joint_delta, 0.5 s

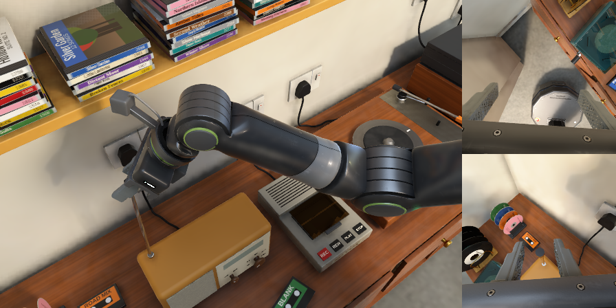R joints 50 13 73 13 -78 8, 778 -220 1150, 68 8 -73, 5 -100 -6, 40. L joints 49 11 69 14 -116 8, 642 235 1059, 0 0 -100, 0 -100 0, 110. Torso joints 867. Camera 525 70 1630, 16 -61 -78, -98 -19 -5

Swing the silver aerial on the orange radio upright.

R393507738498412526500 L499500501500500500500
